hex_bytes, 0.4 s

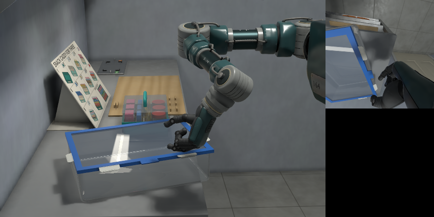R 13 458 1093, -88 27 40, 12 93 -36, 26, tips 15 19 125, 15 75 125, 6 43 74, -10 40 66, -21 39 60. Base. Camera 644, -1 33 94, 100 2 0

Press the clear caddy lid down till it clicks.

84295183380781C809D217FE81E7F48017C77F4800800800800800800800800800800800800
